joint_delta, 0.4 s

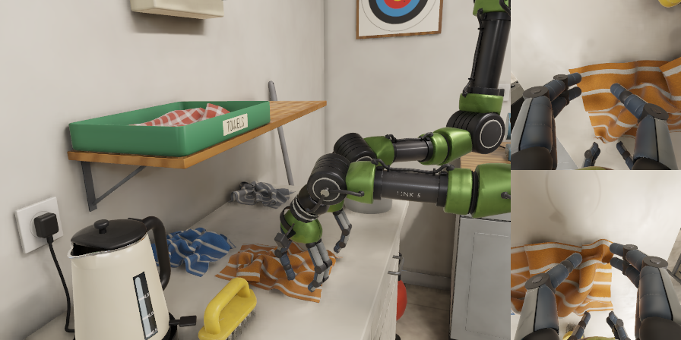R joints -46 0 93 -28 -66 -132, 413 60 37, -2 -1 -100, -100 -6 2, 40, tips 0 -29 146, 12 28 147, -12 28 146. L joints 6 -18 110 15 -56 156, 411 230 36, -2 0 -100, 97 -25 -2, 42, tips 0 30 145, 12 -29 147, -12 -29 147. Torso joints 810. Base. Camera 136 955 482, 44 -86 -26, -89 -44 -5

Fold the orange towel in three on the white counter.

R482491504476496539490t500505499i500496500m500495500 L499495500497506506489t500497500i500503499m500503499 B500500500
